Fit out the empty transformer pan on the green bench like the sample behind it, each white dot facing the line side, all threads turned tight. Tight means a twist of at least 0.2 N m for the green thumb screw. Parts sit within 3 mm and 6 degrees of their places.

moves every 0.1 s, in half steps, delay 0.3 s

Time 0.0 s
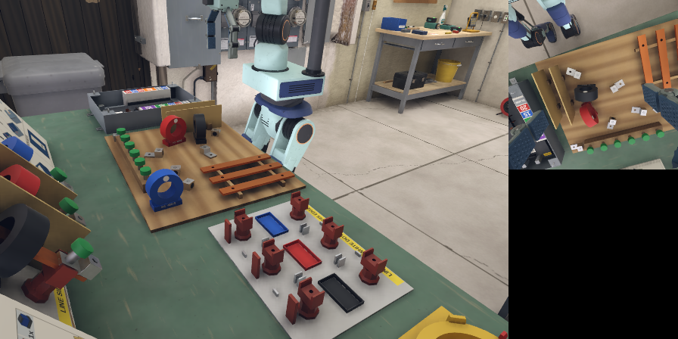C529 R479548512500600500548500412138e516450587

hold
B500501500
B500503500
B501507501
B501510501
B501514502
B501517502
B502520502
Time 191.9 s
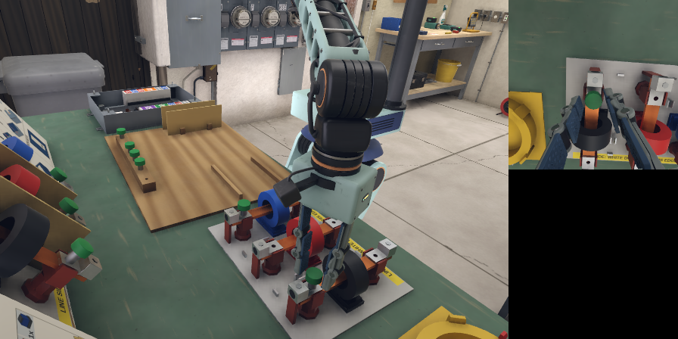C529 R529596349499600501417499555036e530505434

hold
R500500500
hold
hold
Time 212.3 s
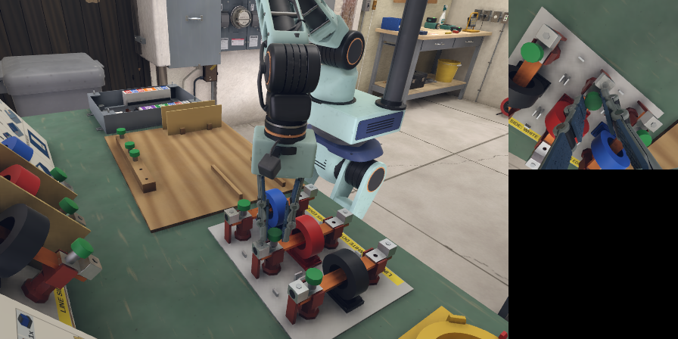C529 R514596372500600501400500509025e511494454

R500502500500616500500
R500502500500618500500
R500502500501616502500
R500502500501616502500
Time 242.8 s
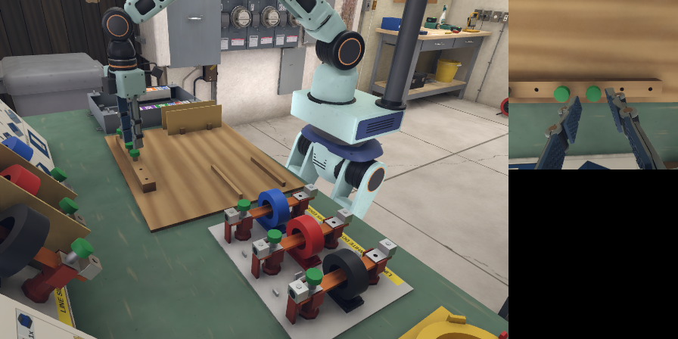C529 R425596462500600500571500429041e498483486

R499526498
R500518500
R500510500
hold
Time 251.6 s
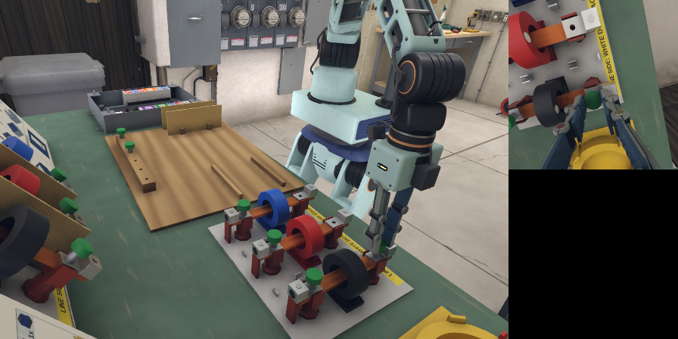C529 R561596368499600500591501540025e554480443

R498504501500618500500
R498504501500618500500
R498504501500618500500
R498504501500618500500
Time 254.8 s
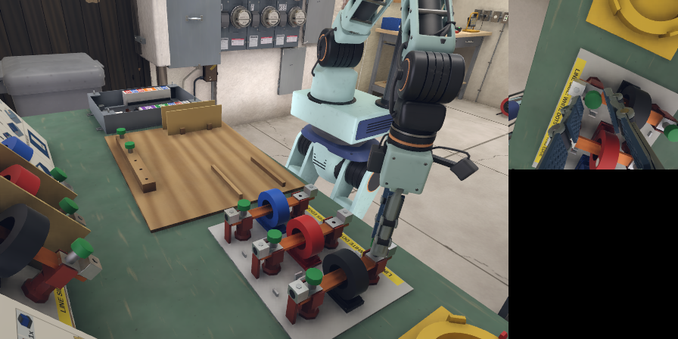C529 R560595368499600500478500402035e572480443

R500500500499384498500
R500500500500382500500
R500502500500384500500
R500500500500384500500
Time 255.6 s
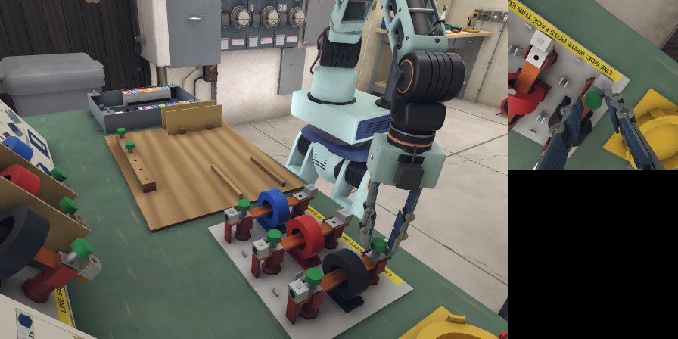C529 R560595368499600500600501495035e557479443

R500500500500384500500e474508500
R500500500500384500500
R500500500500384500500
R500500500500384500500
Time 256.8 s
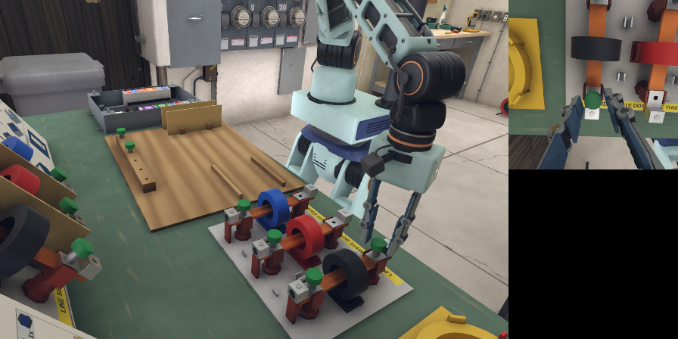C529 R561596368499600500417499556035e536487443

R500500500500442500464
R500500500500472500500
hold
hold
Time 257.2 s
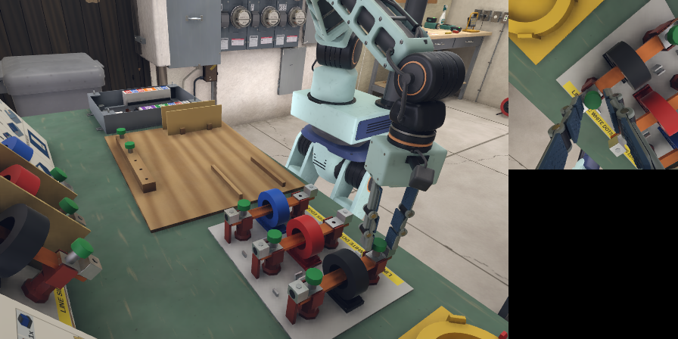C529 R561596368499600500402499481035e530491443

R500500500500500500500
hold
R500500500500506500500
R500502500500536500500
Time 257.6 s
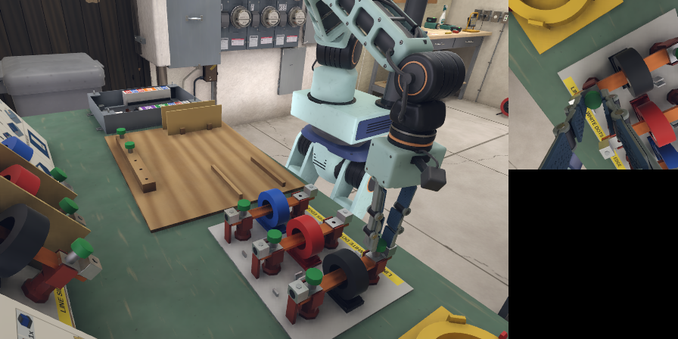C529 R561596368499600500405499469025e529491443

R500502500500572500500
R500502500500596500500
R500502500500610500500
R500502500500616500500
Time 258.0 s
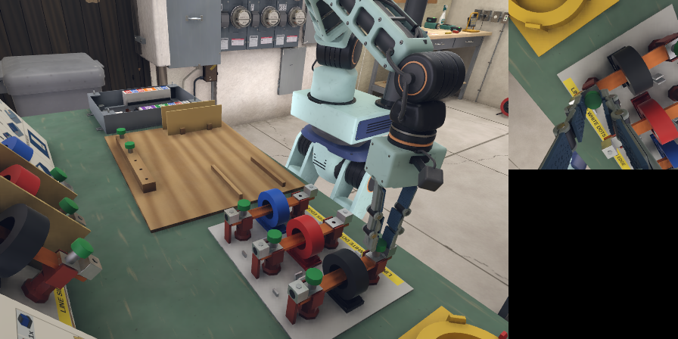C529 R561596368499600500402499479025e530491443

R500502500500616500500
R500502500500616500500
R500502500500616500500
R500502500500616500500
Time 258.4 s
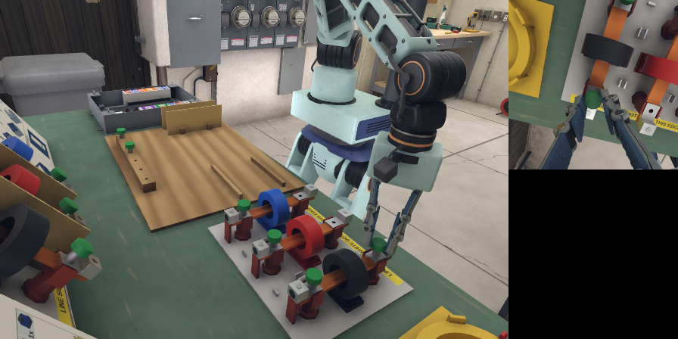C529 R561596368499600501416499554025e536487443

R498502501500616500500
R498502501500616500500
R500502500500616500500
R500502500501616502500
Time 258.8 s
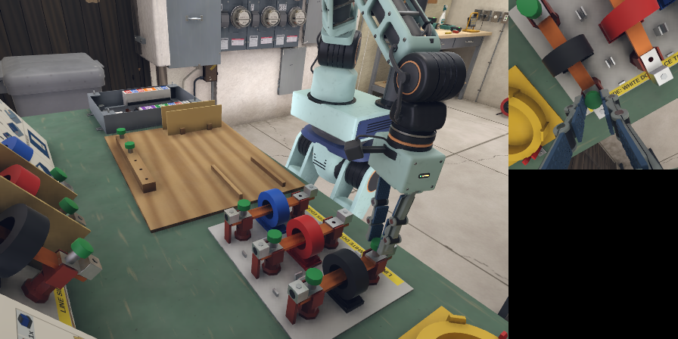C529 R561596368499600501487499599025e543483443

R500502500501616502500
R500502500501618502500
R498502501501616502500
R498502501500614500500
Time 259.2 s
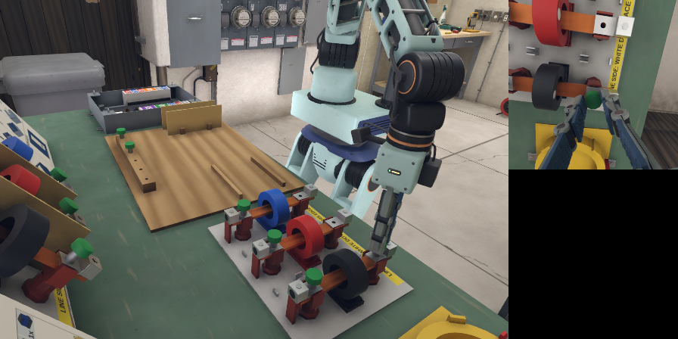C529 R561596368500600501567500574025e550481443

R498502501500616500500
R500502500501616502500
R500502500501618502500
R500502500500616500500
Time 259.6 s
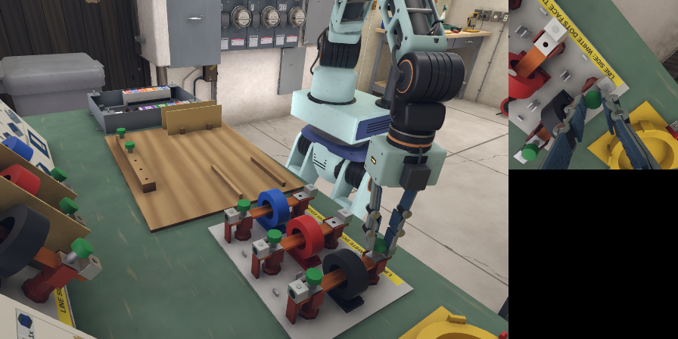C529 R560595368500600500600500497025e557479443

R500502500501616502500
R500502500501616502500
R500502500500616500500
R500502500500616500500
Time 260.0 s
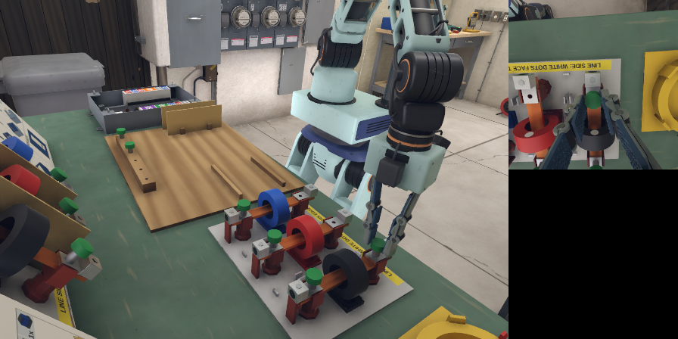C529 R560595368500600500562500421025e564479443

R500502500501616502500
R500502500501616502500
R500502500500616500500
R500502500500616500500
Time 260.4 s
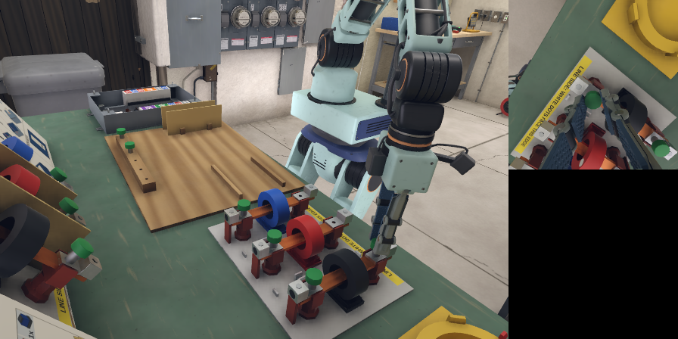C529 R560595368500600500480500402025e572480443

R500502500500612500500
R500502500500588500500
R500502500500558500500
R500502500502528499500
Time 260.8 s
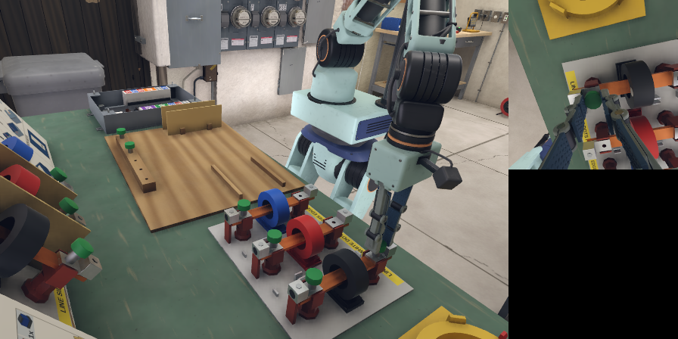C529 R561595368499600500412499452025e579481443

R500502500502510499500
hold
R500502500500500500500
hold
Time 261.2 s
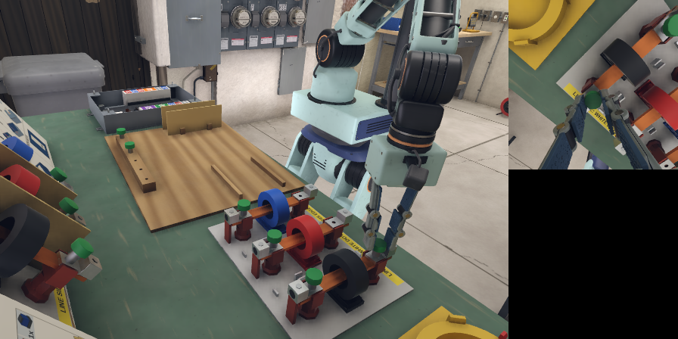C529 R561595368499600500400499497025e583483442

R500502500500500500511
hold
hold
hold
R500498500500494500500
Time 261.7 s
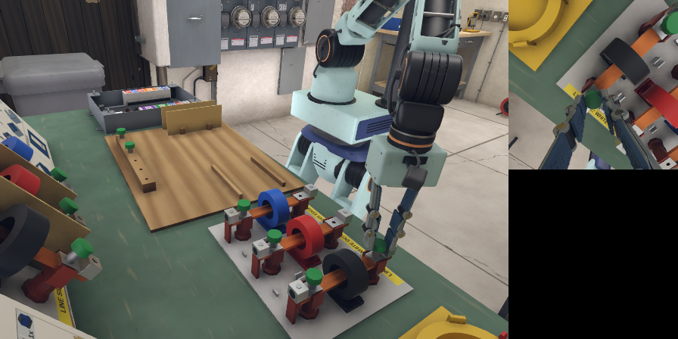C529 R561595368499600500400499498028e583483442

R500500500500464500500
R500500500500430500500
R498500501500406500500
R500500500500390500500
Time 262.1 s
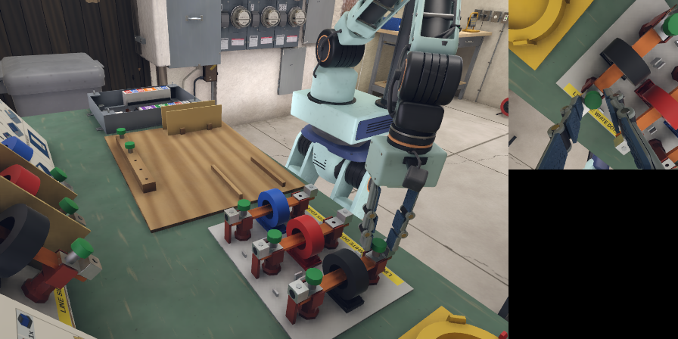C529 R561595368499600500400499493036e583483442

R499500498500384500500
R499500498500384500500
R500498500502384499500
R501498502502384499500
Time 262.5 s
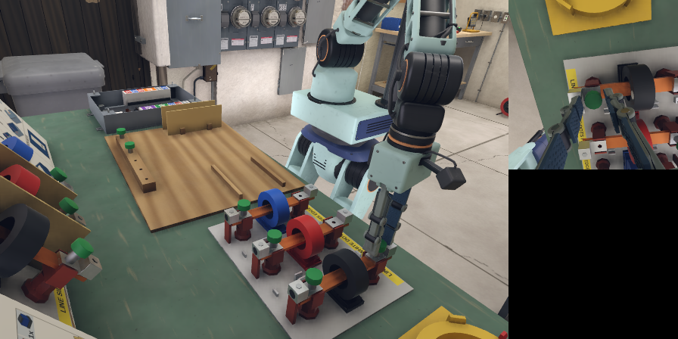C529 R561596368499600500430499428036e577481442

R500500500499384498500
R500500500499384498500
R500500500500384500500
R500500500500384500500
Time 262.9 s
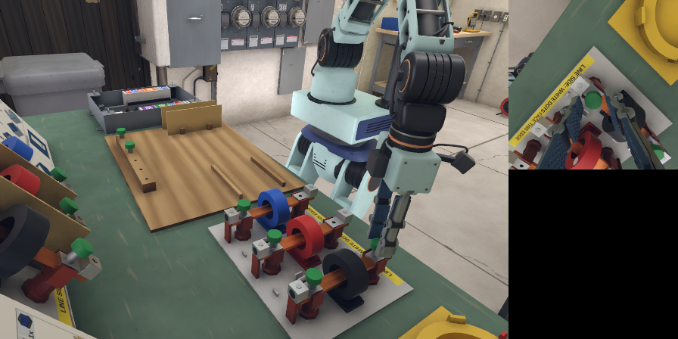C529 R561596368499600500510501400036e570480443

R500500500500384500500
R500500500500386500500
R500502500500384500500
R500502500500384500500
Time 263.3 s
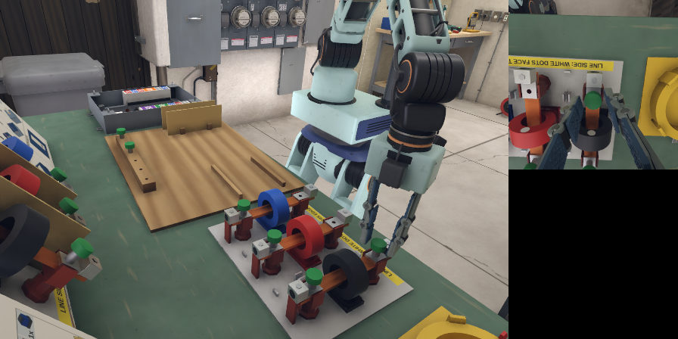C529 R560596368499600500582501443036e562479443

R498500501500384500500e473506498
R500498500500384500500
R500500500500384500500
R500500500500384500500
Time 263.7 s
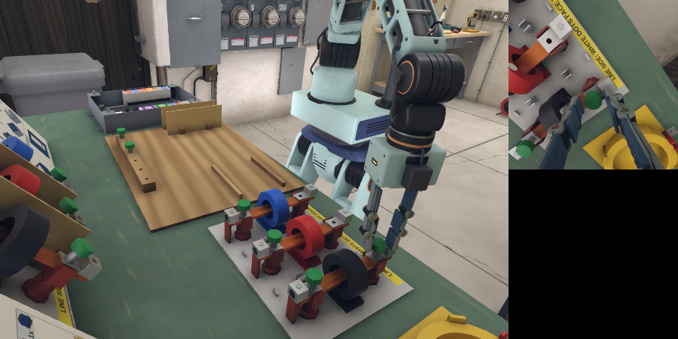C529 R560596368499600500597501526036e555480443

R500500500500382500500
R500500500500382500500
R500500500500386500500
R500500500500384500500
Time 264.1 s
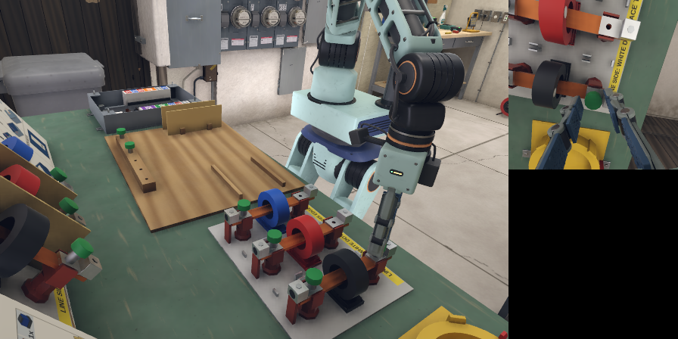C529 R560596368500600500543500590036e548481443

R500500500500384500500
R500500500500384500500
R500502500500384500500
R500500500500384500500
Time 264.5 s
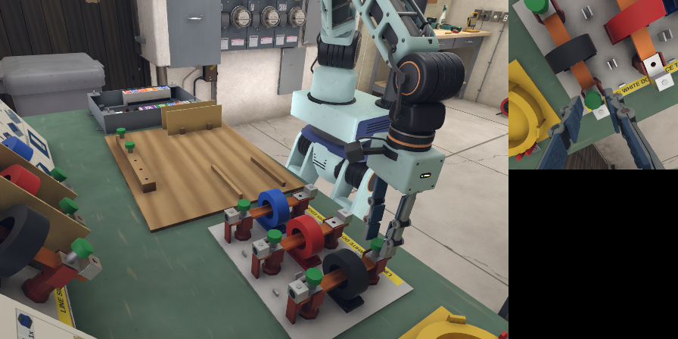C529 R561596368500600500458500591036e541484443

R500500500500384500500
R500500500500388500500
R500502500500412500500
R500500500500442500464
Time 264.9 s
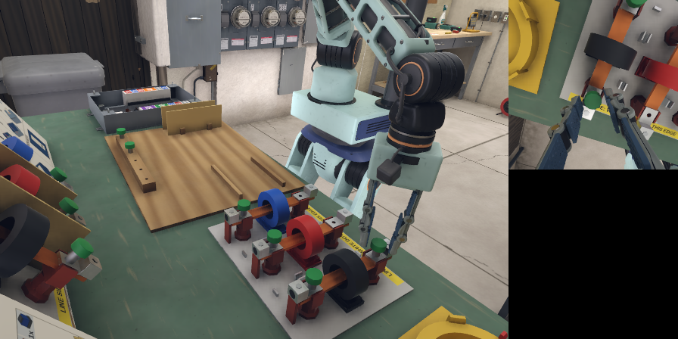C529 R560596368499600500404499527036e534488443

R500500500500472500500
R500500500500490500500
hold
R500500500500506500500
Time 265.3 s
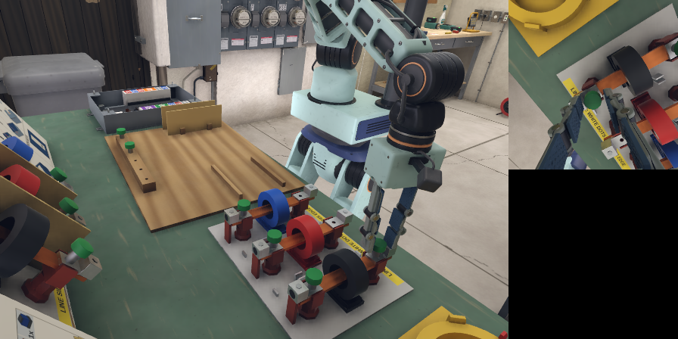C529 R561596368499600500404499471032e529491443

R500502500500538500500
R500502500500572500500
R500502500500596500500
R500502500500610500500
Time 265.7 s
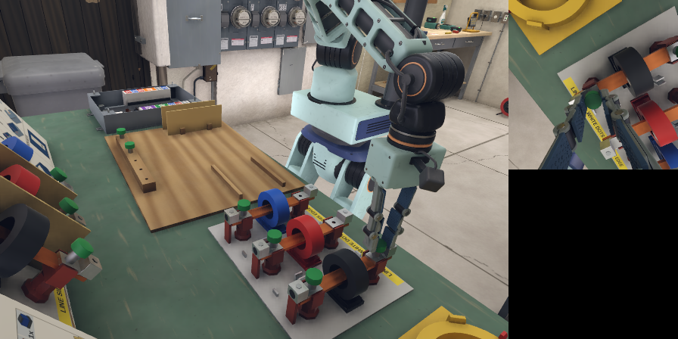C529 R561596368499600500403500474025e529492443

R500502500500616500500
R500502500500618500500
R500502500500618500500
R500502500500616500500
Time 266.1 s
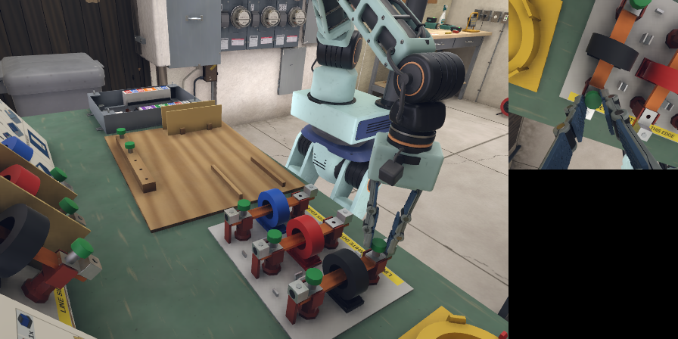C529 R561596368499600500411499545025e534488443

R500502500500616500500
R500502500500618500500
R500502500500616500500
R500502500501616502500
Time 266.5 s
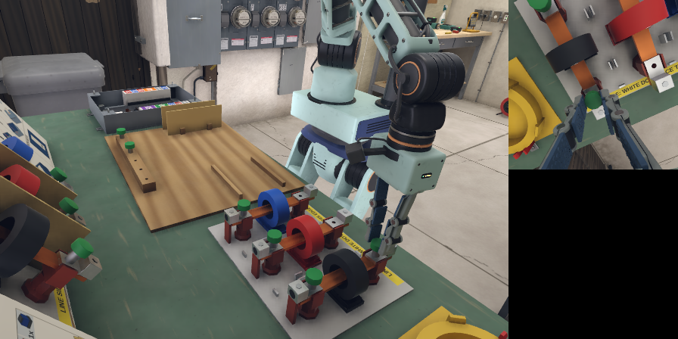C529 R561596368500600500477499597025e541484443

R500502500501616502500
R498502501500616500500
R498502501500616500500
R500502500501616502500
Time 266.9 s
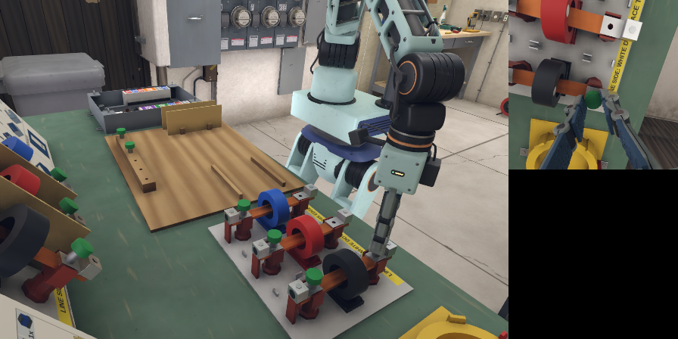C529 R561596368500600500559500580025e548481443

R500502500501616502500
R500502500500616500500
R500502500500616500500
R500502500500616500500
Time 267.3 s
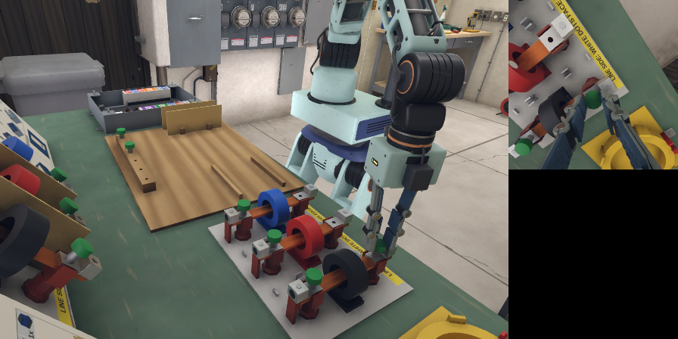C529 R561596368499600500600501507025e555480443

R500502500500618500500
R500502500500616500500
R500502500500616500500
R500502500500618500500
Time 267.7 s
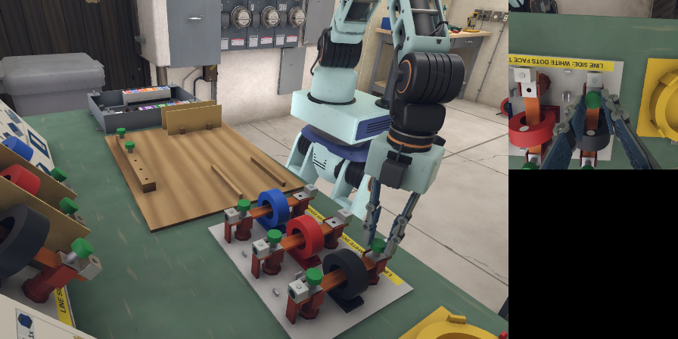C529 R560596368499600500569501428025e563479443

R500502500500618500500
R500502500500616500500
R500502500501616502500
R500502500501616502500
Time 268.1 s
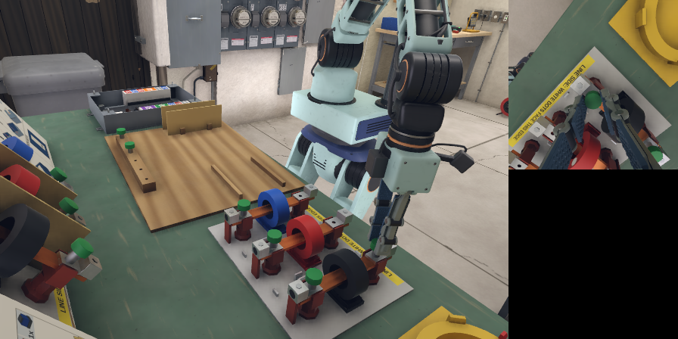C529 R560596368500600500490500401025e570480443

R500502500500616500500
R500502500500612500500
R500502500500588500500
R500502500500558500500
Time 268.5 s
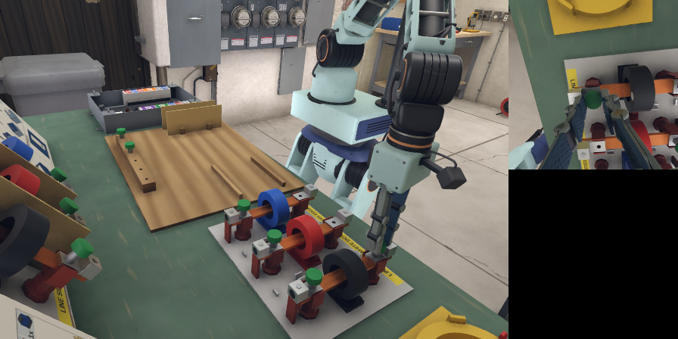C529 R561596368499600500418499443025e577481442

R500502500500528500500
hold
hold
R500502500500500500511
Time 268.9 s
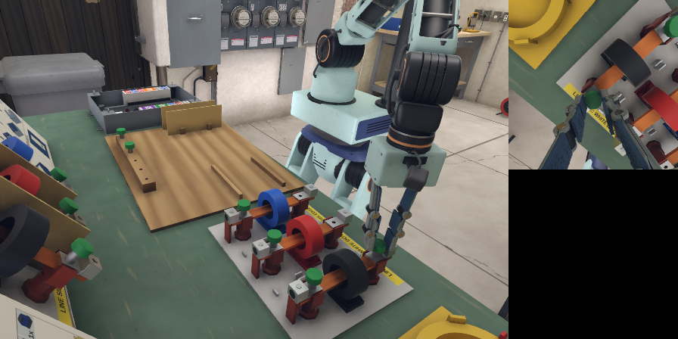C529 R561595368499600500400499497025e583483442

hold
hold
hold
R500500500500494500500
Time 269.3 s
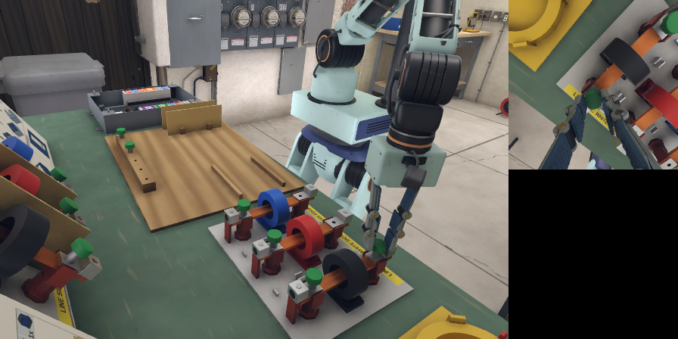C529 R561596368499600500400499498028e583483442

R500500500500464500500
R499498498500432500500
R499498498500406500500
R500500500500390500500
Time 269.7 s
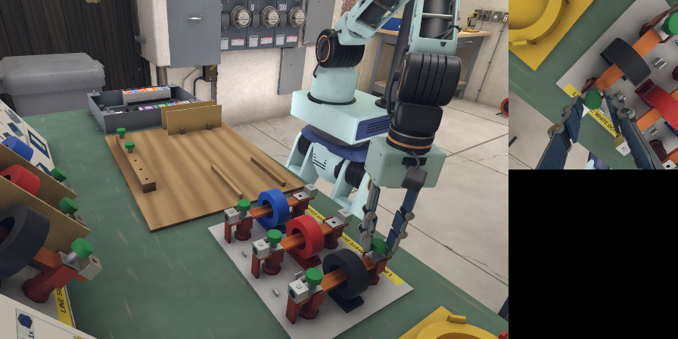C529 R561596368499600500400499493036e583483442

R500500500500384500500
R500500500500384500500
R500500500500384500500
R500500500500384500500
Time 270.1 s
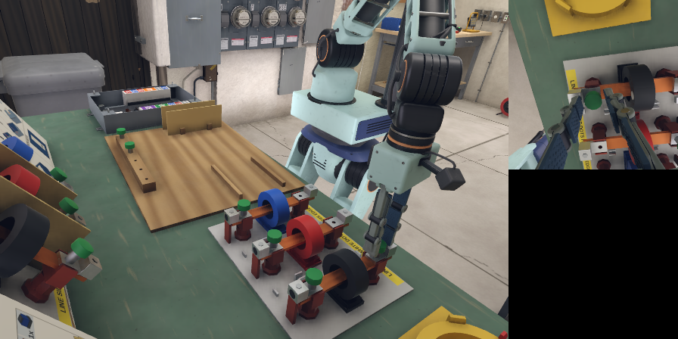C529 R560596368499600500430499429036e577481442

R500500500500382500500
R500500500500382500500
R500500500500384500500
R500500500502386499500
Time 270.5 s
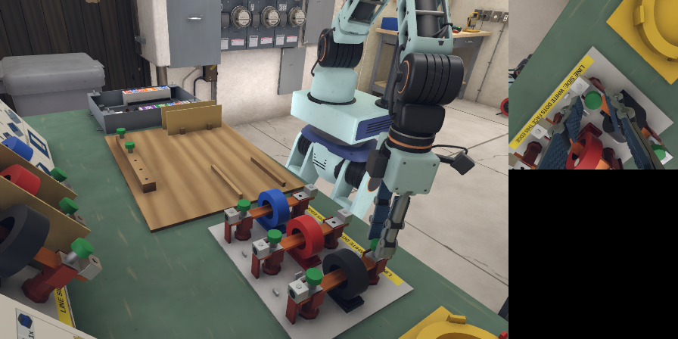C529 R561596368499600500509500400036e570480443

R500500500502384499500
R500500500500382500500
R500500500500384500500
R498500501500384500500
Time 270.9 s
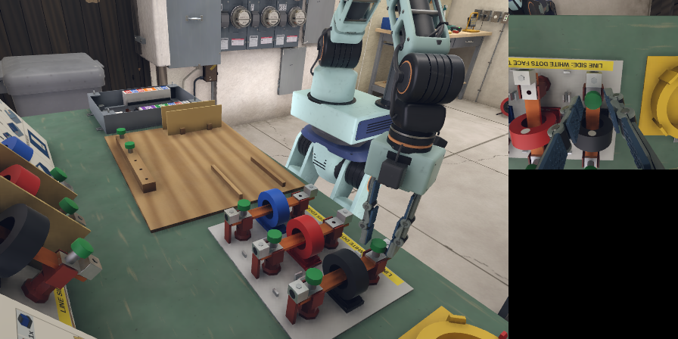C529 R560596368499600500581501442036e562479443

R500500500500384500500e472504501
R500500500500384500500
R501500502500384500500
R498500501502384499500
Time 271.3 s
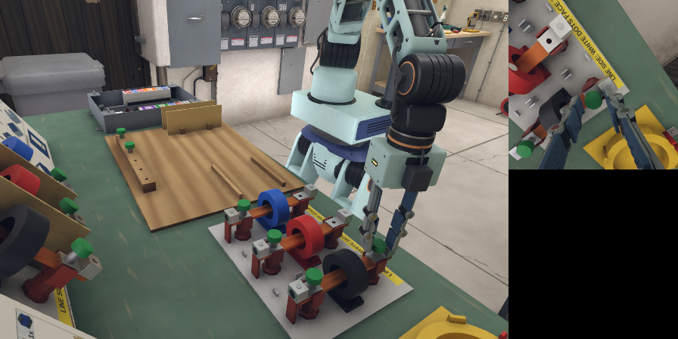C529 R560596368499600500597501525036e555480443

R500500500502384499500
R502502499500382500500
R500500500500382500500
R498500501500384500500
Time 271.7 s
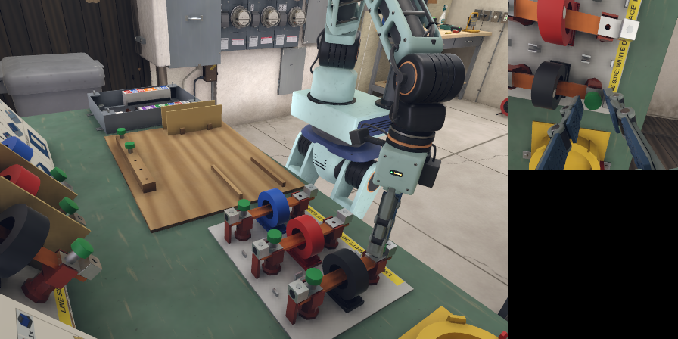C529 R560596368499600501544500590036e548481443

R500500500500384500500
R501502502500384500500
R502500499500384500500
R499500498500384500500
